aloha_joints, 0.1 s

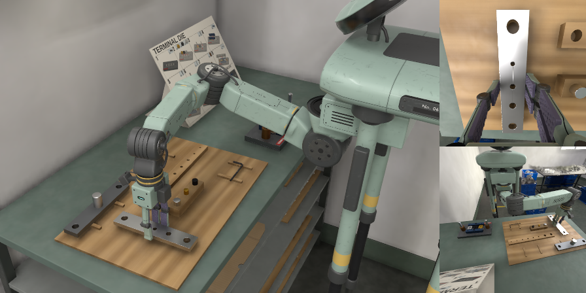R joints -2 106 -86 102 -73 90 99, 516 403 892, 0 0 -100, 9 -100 0, 44. Torso joints 605. Base. Camera -77 1091 1707, 43 -72 -54, -86 -51 1
[-0.026, 1.857, -1.506, 1.777, -1.276, 1.573, 1.726, 0.36, 0.605, 0.000, 0.000, 0.000]

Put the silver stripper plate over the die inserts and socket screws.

[0.068, 1.877, -1.416, 1.854, -1.235, 1.626, 1.658, 0.26, 0.605, 0.000, 0.000, 0.000]
